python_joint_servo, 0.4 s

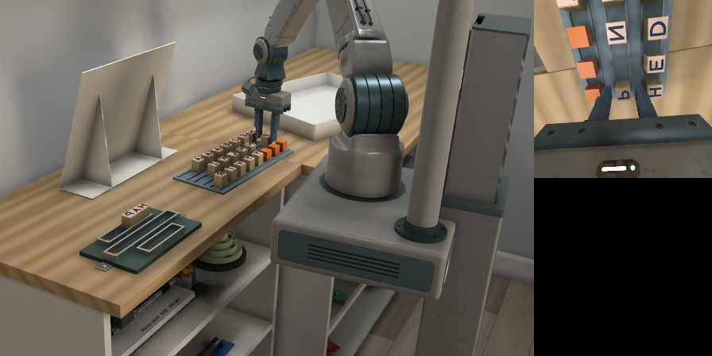R joints 61 47 14 100 -18 36 -114, 399 -404 840, 0 1 -100, 98 -20 -1, 34. Torso joints 543. Base. Camera -176 1294 1505, 29 -87 -40, -94 -34 5
arm.servo_j([1.056, 0.818, 0.249, 1.737, -0.309, 0.632, -1.998])
arm.gripper.move(0.034)
torso.move(0.543)
base.move(0.000, 0.000, 0.000)

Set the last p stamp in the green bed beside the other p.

arm.servo_j([1.049, 0.834, 0.241, 1.733, -0.317, 0.617, -1.992])
arm.gripper.move(0.013)
